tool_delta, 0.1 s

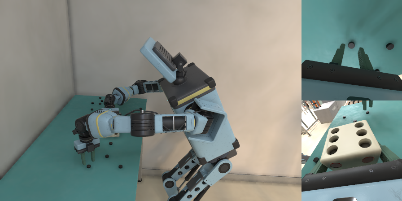R -215 727 1319, 17 37 -91, -98 -1 -19, 110. L -273 746 976, 1 100 0, 78 -1 62, 36. Base. Camera 786, 2 39 92, 100 -5 0

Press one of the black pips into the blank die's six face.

R519500472 L500499500
